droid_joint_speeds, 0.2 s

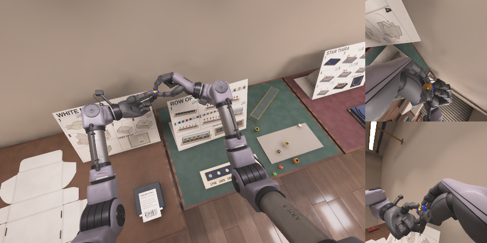R joints 34 4 79 88 -61 -28, 657 -56 376, 8 92 -38, 70 22 68, 12, tips 14 34 124, 22 61 125, 5 60 125, -12 43 56, -28 41 51. L joints 39 -6 69 69 -77 88, 659 -28 366, -1 -92 39, -44 35 83, 16, tips 15 -31 124, 22 -62 125, 5 -62 124, -12 -43 56, -28 -40 51. Torso joints 581. Base. Head -17 60. Camera 223 -20 877, 47 -15 -87, -30 -96 0

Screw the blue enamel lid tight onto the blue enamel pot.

[-0.04, -0.01, 0.07, -0.07, 0.04, 0.10, 1.00, 0.002, 0.006, -0.001, 0.000, 0.000, 0.000, 0.000, 0.000, 0.000, 0.000, 0.000, 0.000, 0.000, 0.000, 0.000, -0.05, -0.01, 0.07, -0.02, 0.05, -0.06, 0.99, -0.002, 0.015, 0.008, 0.000, -0.006, 0.003, 0.000, -0.008, 0.005, 0.000, 0.000, 0.000, 0.000, 0.000, 0.000, 0.000, 0.000, 0.000, 0.00, 0.00, 0.00]
